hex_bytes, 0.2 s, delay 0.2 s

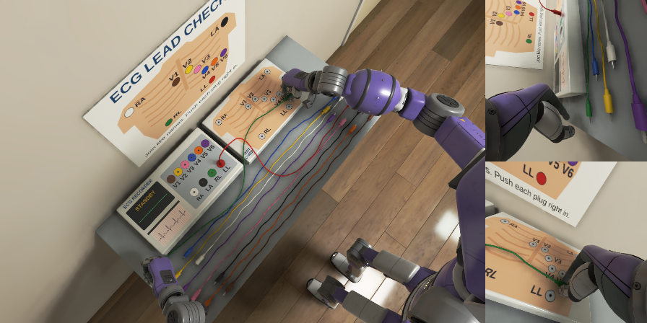R 142 995 525, -7 100 -6, -65 0 76, 0, tips 15 37 124, 16 58 125, 6 45 63, -10 43 55. L -275 994 -28, -70 71 -5, 9 2 -100, 5, tips 15 -32 124, 16 -62 125, 6 -43 74, -10 -40 66. Base. Camera 1054, -1 96 29, 100 1 0

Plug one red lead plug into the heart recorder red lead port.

7AD7FF8248228066F9FFF800800800800800800800800800800800800800800800800800800F1C800800800800800800800800800800800800800800800
